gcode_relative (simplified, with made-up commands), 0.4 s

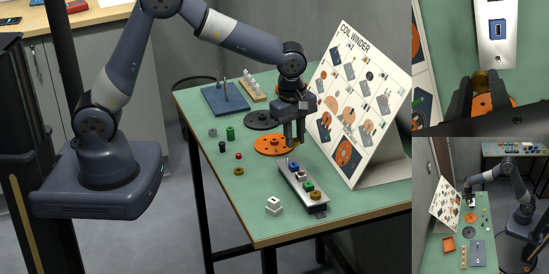R 542 76 79, 0 0 -100, -78 -62 0, 23. Base. Camera 694 -1389 968, -22 84 -50, 98 19 -10

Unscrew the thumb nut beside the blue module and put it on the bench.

G91 G1 X14.7 Y20.3 Z-6.7 A-0.3 B-0.4 C-26.2 S0.0
